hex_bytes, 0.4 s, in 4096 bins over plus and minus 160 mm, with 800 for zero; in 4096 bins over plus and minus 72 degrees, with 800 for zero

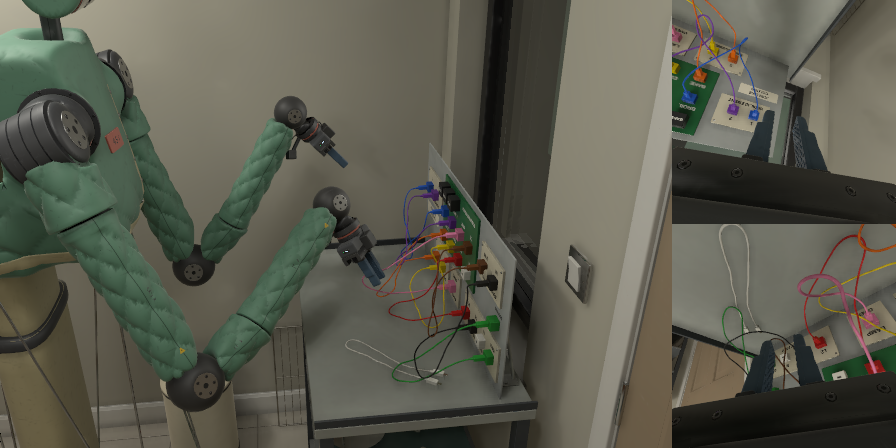R 83 805 1367, 51 84 -19, 35 0 94, 23. L 1 647 1745, 64 74 21, -31 0 95, 24. Base. Camera 983, -1 44 90, 100 2 0

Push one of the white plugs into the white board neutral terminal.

BD3537A478C37FE93CC958028017FC800800800C90800800800
